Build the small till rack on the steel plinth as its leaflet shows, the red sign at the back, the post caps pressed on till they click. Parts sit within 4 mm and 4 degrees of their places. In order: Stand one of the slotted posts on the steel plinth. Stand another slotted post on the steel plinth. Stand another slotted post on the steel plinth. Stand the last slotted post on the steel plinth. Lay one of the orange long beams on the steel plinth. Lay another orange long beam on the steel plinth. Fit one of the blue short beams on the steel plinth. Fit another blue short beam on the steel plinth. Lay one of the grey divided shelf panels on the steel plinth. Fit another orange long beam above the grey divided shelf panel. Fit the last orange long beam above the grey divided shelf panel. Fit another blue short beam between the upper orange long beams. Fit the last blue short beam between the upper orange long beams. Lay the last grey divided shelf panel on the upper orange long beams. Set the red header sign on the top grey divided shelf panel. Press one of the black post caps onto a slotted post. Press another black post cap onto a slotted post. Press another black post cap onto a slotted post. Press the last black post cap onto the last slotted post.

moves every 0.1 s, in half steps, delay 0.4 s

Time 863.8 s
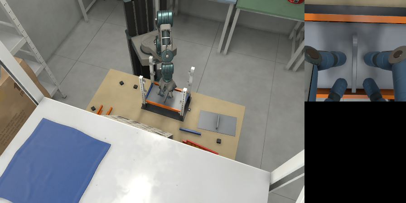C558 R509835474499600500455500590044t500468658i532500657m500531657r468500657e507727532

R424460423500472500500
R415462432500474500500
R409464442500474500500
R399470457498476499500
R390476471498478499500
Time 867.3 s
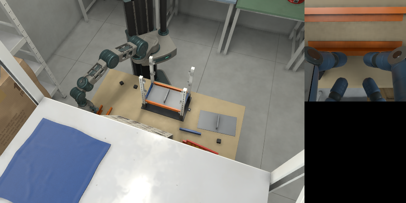C558 R376853442500600500408500460042t500469658i530500657m500531657r469500658e420770496

R500510500
hold
R500500500
R500500500502500501500
hold
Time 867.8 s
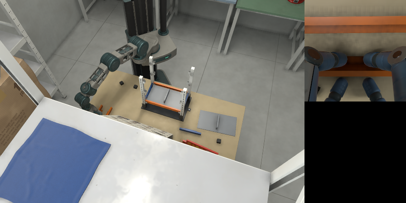C558 R378864441500600500408500460042t500469658i530500657m500531657r469500658e421775494

hold
Rt500505500i496500500m500496500r505500500
hold
Rt500505500i496500500m500496500r505500500
Rt500505500i495500500m500496500r505500500
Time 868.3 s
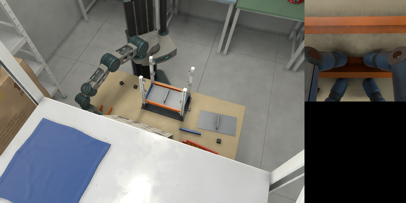C558 R378865441500600500408500460042t500469658i530500657m500531657r469500658e421775493

Rt500505500m500496500r505500500
Rt500505500i496500500m500496500r505500500
Rt500505500i495500500m500496500r505500500
Rt500505500m500496500r505500500
Rt500505500i495500500m500496500r505500500
